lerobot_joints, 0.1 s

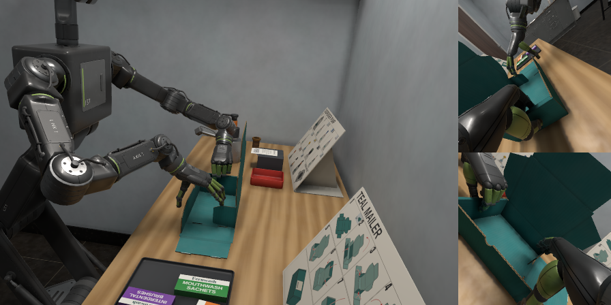R joints 48 41 -73 115 20 -65 60, 471 -90 871, 13 5 -99, 95 29 14, 96, tips 15 -18 120, 21 111 121, 4 111 122, -12 108 120, -27 104 102. L joints 52 40 -65 80 105 -59 -67, 487 125 849, 2 -16 -99, -4 99 -16, 1, tips 15 -33 123, 17 -52 122, 6 -46 60, -10 -43 56, -22 -42 51. Torso joints 456. Base. Camera 634 -1111 1394, -8 94 -32, 99 12 8
{"right_j1.pos": 47.9, "right_j2.pos": 40.9, "right_j3.pos": -72.9, "right_j4.pos": 115.5, "right_j5.pos": 19.7, "right_j6.pos": -65.4, "right_j7.pos": 59.7, "right_grip.pos": 100, "right_thumb_x.pos": 14.9, "right_thumb_y.pos": -17.8, "right_thumb_z.pos": 119.6, "right_index_x.pos": 20.8, "right_index_y.pos": 111.0, "right_index_z.pos": 120.9, "right_middle_x.pos": 4.2, "right_middle_y.pos": 111.2, "right_middle_z.pos": 122.4, "right_ring_x.pos": -12.0, "right_ring_y.pos": 108.4, "right_ring_z.pos": 120.0, "right_little_x.pos": -27.1, "right_little_y.pos": 104.1, "right_little_z.pos": 102.2, "left_j1.pos": 52.3, "left_j2.pos": 40.3, "left_j3.pos": -65.1, "left_j4.pos": 79.6, "left_j5.pos": 104.7, "left_j6.pos": -59.1, "left_j7.pos": -67.2, "left_grip.pos": 1, "left_thumb_x.pos": 15.2, "left_thumb_y.pos": -32.9, "left_thumb_z.pos": 123.3, "left_index_x.pos": 16.9, "left_index_y.pos": -51.8, "left_index_z.pos": 122.3, "left_middle_x.pos": 6.0, "left_middle_y.pos": -46.0, "left_middle_z.pos": 60.4, "left_ring_x.pos": -9.8, "left_ring_y.pos": -43.3, "left_ring_z.pos": 56.3, "left_little_x.pos": -21.7, "left_little_y.pos": -41.7, "left_little_z.pos": 50.8, "t1.pos": 455.8, "forward.pos": 0.0, "left.pos": 0.0, "turn_left.pos": 0.0}

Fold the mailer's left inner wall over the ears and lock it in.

{"right_j1.pos": 50.1, "right_j2.pos": 44.5, "right_j3.pos": -71.5, "right_j4.pos": 119.5, "right_j5.pos": 25.8, "right_j6.pos": -66.1, "right_j7.pos": 56.6, "right_grip.pos": 100, "right_thumb_x.pos": 14.8, "right_thumb_y.pos": -18.0, "right_thumb_z.pos": 119.6, "right_index_x.pos": 20.7, "right_index_y.pos": 111.0, "right_index_z.pos": 120.9, "right_middle_x.pos": 4.2, "right_middle_y.pos": 111.3, "right_middle_z.pos": 122.4, "right_ring_x.pos": -11.7, "right_ring_y.pos": 107.7, "right_ring_z.pos": 120.2, "right_little_x.pos": -27.8, "right_little_y.pos": 106.9, "right_little_z.pos": 100.1, "left_j1.pos": 51.8, "left_j2.pos": 39.8, "left_j3.pos": -65.1, "left_j4.pos": 78.9, "left_j5.pos": 104.9, "left_j6.pos": -59.5, "left_j7.pos": -67.6, "left_grip.pos": 0, "left_thumb_x.pos": 17.2, "left_thumb_y.pos": -51.4, "left_thumb_z.pos": 117.3, "left_index_x.pos": 19.1, "left_index_y.pos": -41.1, "left_index_z.pos": 117.7, "left_middle_x.pos": 6.0, "left_middle_y.pos": -45.2, "left_middle_z.pos": 63.2, "left_ring_x.pos": -9.9, "left_ring_y.pos": -42.6, "left_ring_z.pos": 56.7, "left_little_x.pos": -20.9, "left_little_y.pos": -42.0, "left_little_z.pos": 51.5, "t1.pos": 455.4, "forward.pos": 0.1, "left.pos": 0.0, "turn_left.pos": 0.0}
